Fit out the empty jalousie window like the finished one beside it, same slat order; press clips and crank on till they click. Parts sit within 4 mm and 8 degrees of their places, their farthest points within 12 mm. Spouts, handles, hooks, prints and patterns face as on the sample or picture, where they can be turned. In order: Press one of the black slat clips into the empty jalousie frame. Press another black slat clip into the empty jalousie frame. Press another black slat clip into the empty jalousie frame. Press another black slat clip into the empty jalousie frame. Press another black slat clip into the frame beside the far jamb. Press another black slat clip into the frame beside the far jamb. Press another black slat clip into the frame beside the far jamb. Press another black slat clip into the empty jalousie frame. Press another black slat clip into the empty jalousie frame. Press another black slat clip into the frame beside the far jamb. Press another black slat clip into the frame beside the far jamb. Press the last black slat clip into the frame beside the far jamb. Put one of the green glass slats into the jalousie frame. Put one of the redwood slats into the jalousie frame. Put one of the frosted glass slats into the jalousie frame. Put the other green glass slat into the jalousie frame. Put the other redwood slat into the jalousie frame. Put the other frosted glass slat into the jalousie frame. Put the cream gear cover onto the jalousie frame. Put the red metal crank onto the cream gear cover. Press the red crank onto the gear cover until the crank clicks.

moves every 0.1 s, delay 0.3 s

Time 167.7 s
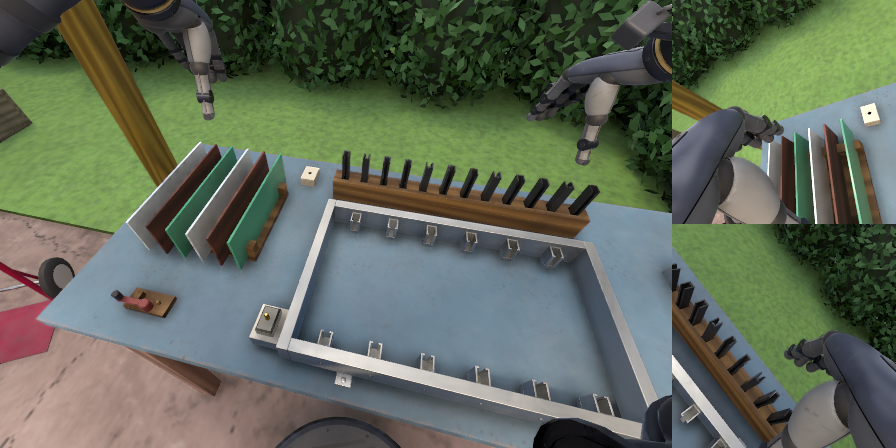C550 R584564350500600500487500599096t515488623i521606624m504606625r487607622l472604602e627566278 L453552360500600500513500401096t515512623i521394624m504394625r487393622l472396602e394536294

hold
R500498500 L500498500
R500492500e500492500 L500492500e500492500
R500484500e500483499 L500484500e500484500
R500477499e500478500 L500478499e500478500
R500474499e499478503 L500474499e501476500
R500476500e499480503 L500476500e501478500
R500480500e499481501 L500480500e500481500
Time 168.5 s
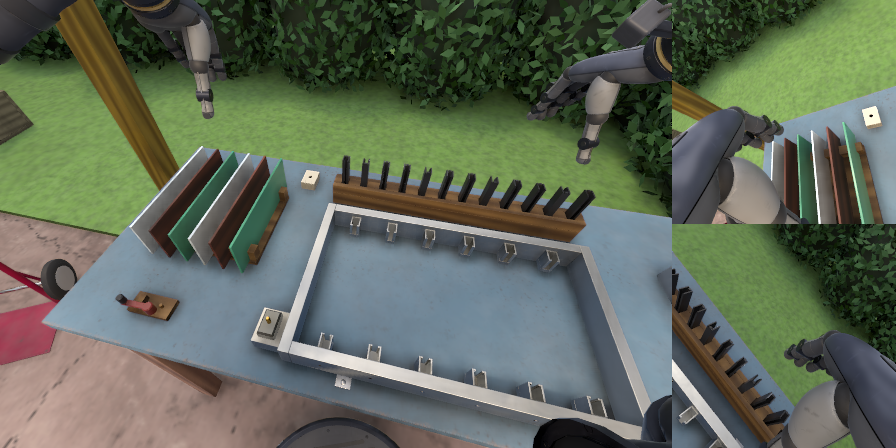C550 R584564350500600500487500599096t515488623i521606624m504606625r487607622l472604602e627567278 L453551360500600500513500401096t515512623i521394624m504394625r487393622l472396602e394538294

R499481500e500480500 L500481500e500481500
R499481500e500481500 L500481500e500481500
R500481499e500481500 L500481499e500481500
R500481500e500481500 L500481499e500481500
R500481500e500481500 L500481500e500481500
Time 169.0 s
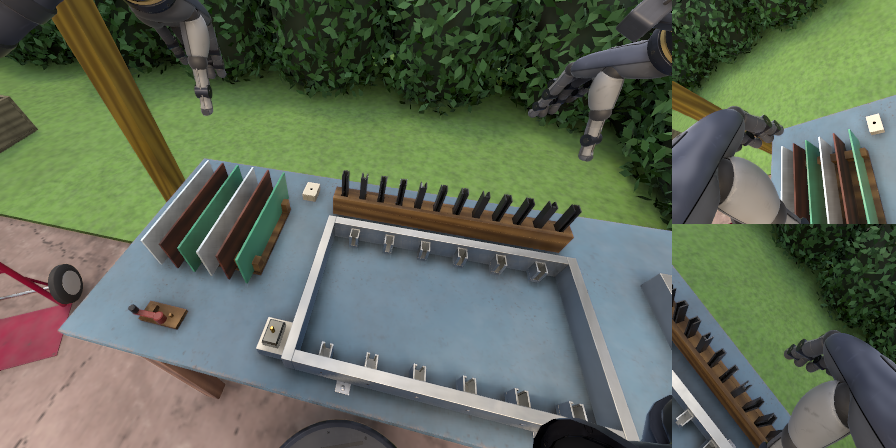C550 R584562350500600500487500599096t515488623i521606624m504606625r487607622l472604602e627566279 L453550360500600500513500401096t515512623i521394624m504394625r487393622l472396602e395537294

R500485500e501482497 L500484500e499483500
R500492500e502486495 L500492500e498489500
hold
hold
R500500500
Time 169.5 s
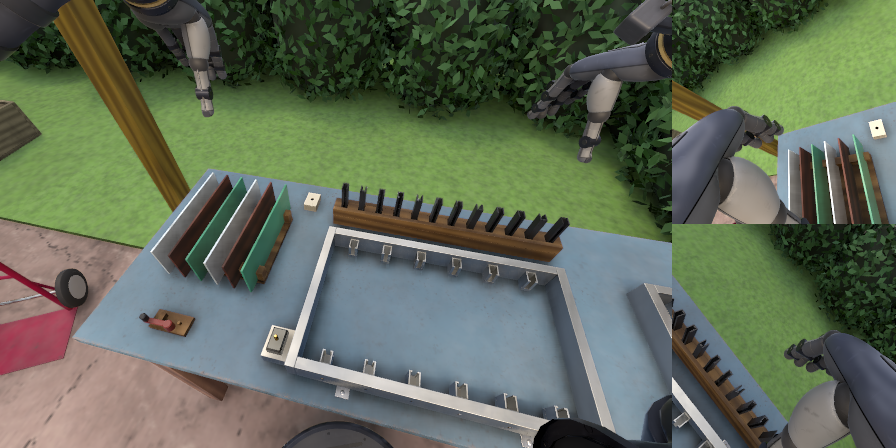C550 R584563350500600500487500599096t515488623i521606624m504606625r487607622l472604602e627566279 L453551360500600500513500401096t515512623i521394624m504394625r487393622l472396602e394536294

hold
hold
B500500495
B501500484
L500499500 B502500467
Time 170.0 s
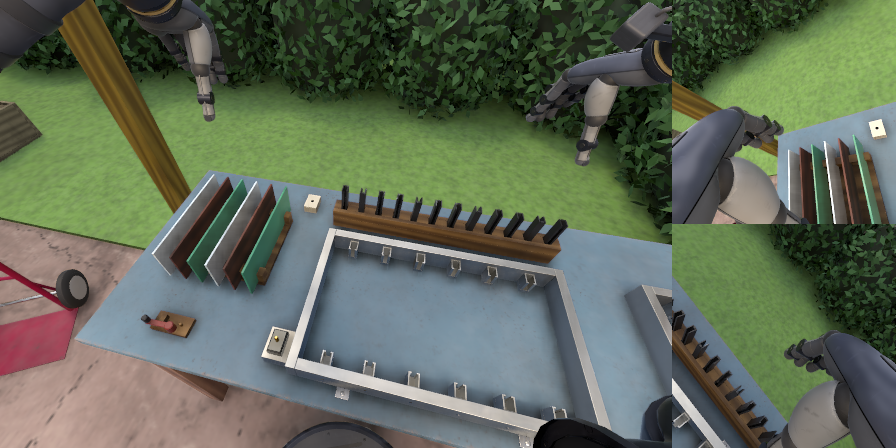C550 R584564350500600500487500599096t515488623i521606624m504606625r487607622l472604602e627566278 L453552360500600500513500401096t515512623i521394624m504394625r487393622l472396602e394537294

R502500500 L502499501 B503500452
R504501500 B504500441
L504500500 B505500435
R501500499 B505500432
B504500433
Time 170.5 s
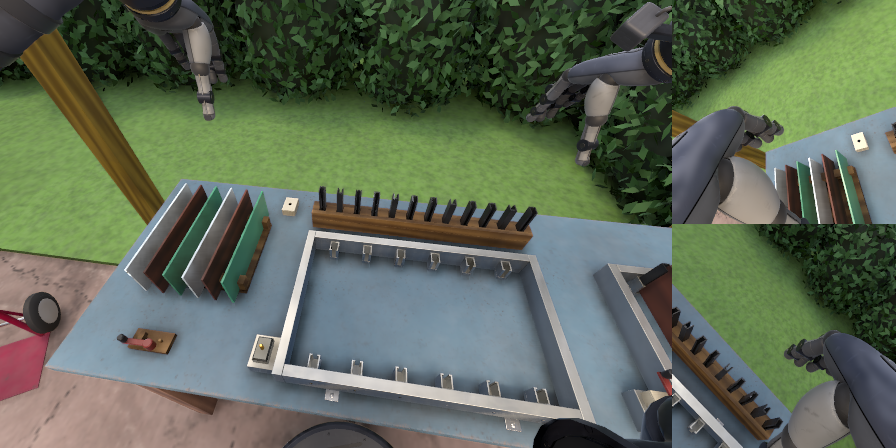C550 R584564350500600500487500599096t515488623i521606624m504606625r487607622l472604602e628566278 L453552360500600500513500401096t515512623i521394624m504394625r487393622l472396602e395537294

R499499499 B503500438
L499499499 B503500447
B503500459
B502500474
R497499501 L497500500
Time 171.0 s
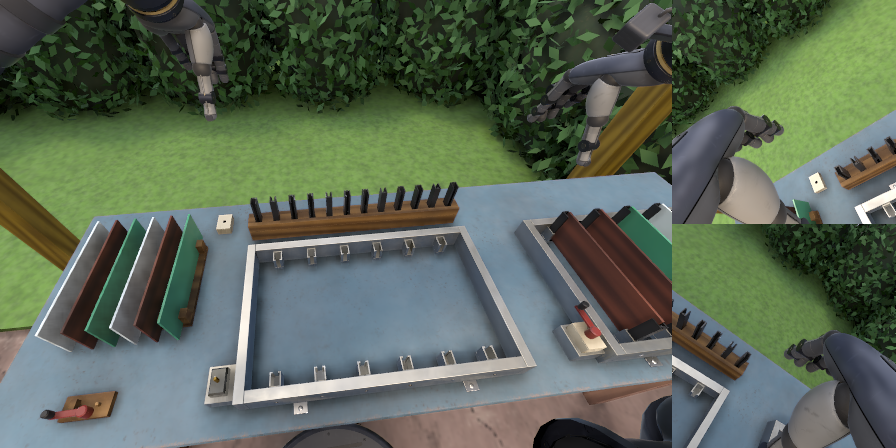C550 R584564350500600500487500599096t515488623i521606624m504606625r487607622l472604602e626566280 L453552360500600500513500401096t515512623i521394624m504394625r487393622l472396602e393537292

R496499501 L496500499
hold
hold
hold
hold
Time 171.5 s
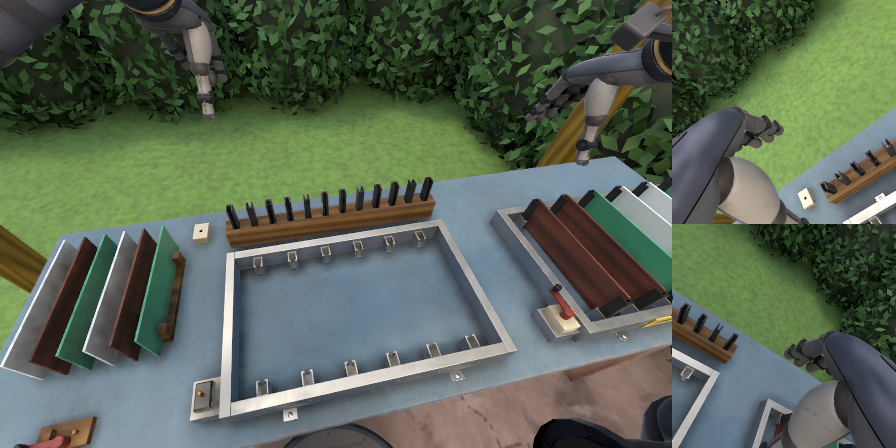C550 R584564350500600500487500599096t515488623i521606624m504606625r487607622l472604602e627566278 L453552360500600500513500401096t515512623i521394624m504394625r487393622l472396602e394537294

Lm500501500
Li498500500m500515500r500508501l500501501
Li496500500m500547485r500538496l502520507
Li495500500m501555465r502563471l505552499
Lm502542453r502554450l507563471
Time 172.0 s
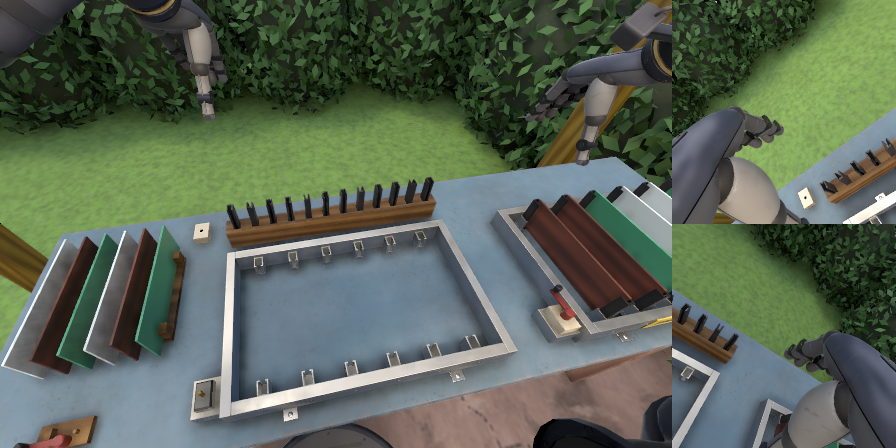C550 R584564350500600500487500599096t515488623i521606624m504606625r487607622l472604602e627566278 L453552360500600500513500401096t515512623i521394624m504394625r487393622l472396602e394537294

Li498500500m502518464r503527451l505542452
hold
Lm501502494l500500484
Ll501500498
Rm500499500 Lm500500499r500500498l501500498
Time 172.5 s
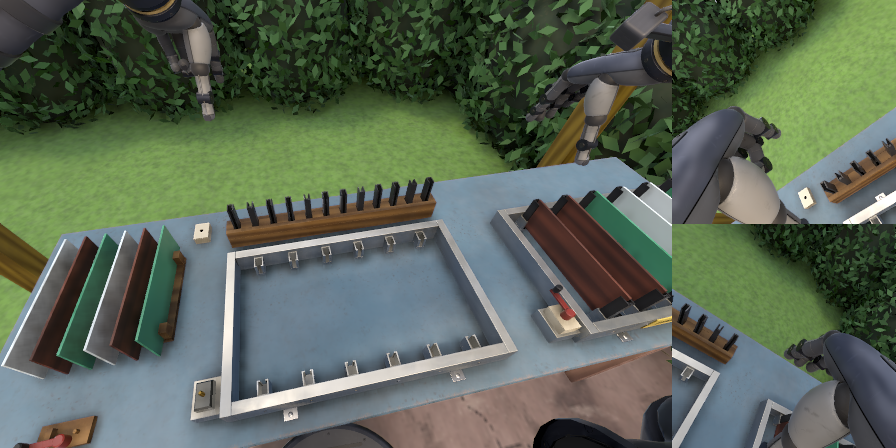C550 R584564350500600500487500599096t515488623i521606624m504606625r487607622l472604602e627566278 L453552360500600500513500401072t515512623i516396624m506455578r490460572l479462570e394537294

Ri498500500m500485500r500492501l500499501 Ll500499497
Ri496500500m500453485r500462496l502480507
Ri495500500m501445465r502437471l505448498
Rm502457453r502446450l507437471
Ri498500500m502482464r502473451l505458452
Rr501495472
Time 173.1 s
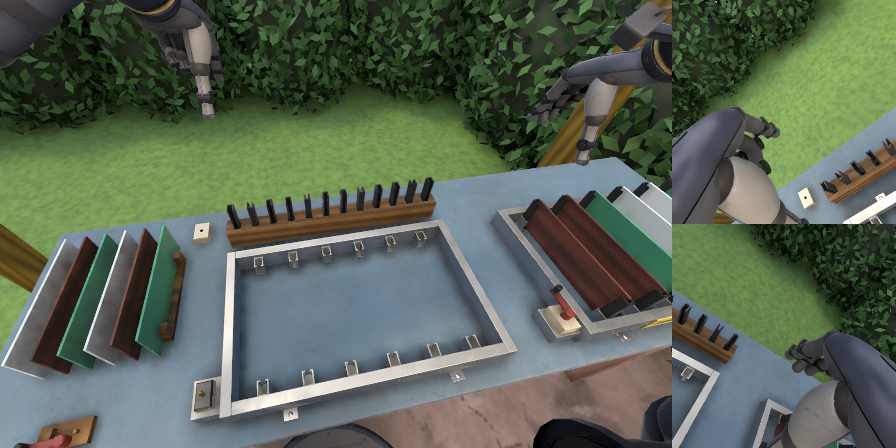C550 R584564350500600500487500599093t515488623i519606624m504587624r487594623l472600605e627566278 L453552360500600500513500401072t515512623i516395624m506456574r490460566l479461560e394537294

Rm501499494l500500482
hold
R502503498501498500500t500508501i500492501r500500499l501500498 L502502501500501500500t500492501i500508501
R507507495503494501500t500512501i500489501 L506507503500503501500t500488501i500511501
R510510492504491501500t500513501i500488501e513493468 L510510504500505502500t500488501i500512501
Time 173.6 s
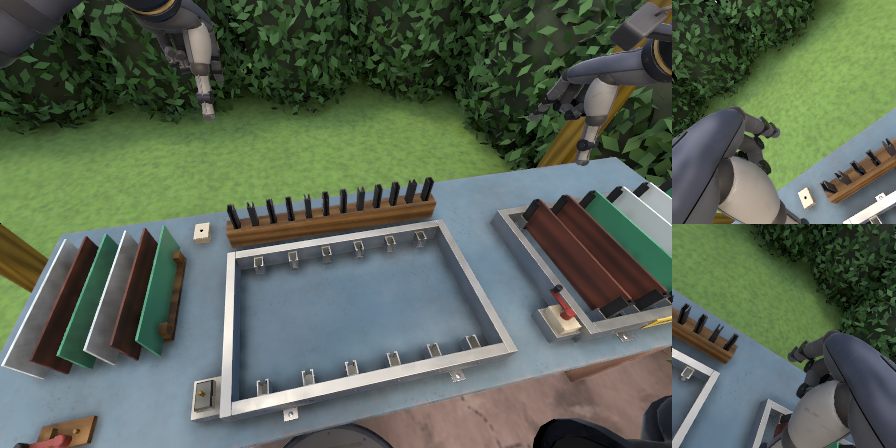C550 R584564350500600500487500599072t515488623i516605624m506544576r490540568l478539563e627566278 L453552360500600500513500401072t515512623i516395624m506456574r490460566l478461560e394537294

R509509492504490501500t500513500i500487500e509500473 L512511505500506502500t500488500i500513500
R508508493504490501500t500513500i500486500e503514483 L512512506500506502500t500487500i500514500
R509510494504490501500t500513500i500487500e496530492 L512514507500507502500t500487500i500513500
R511513493505487502500t500513500i500487500e490543495 L516519509501510502500t500488500i500513500
R514514490506485503500t500511500i500488500e489543490 L521523511501513503500t500489500i500512500
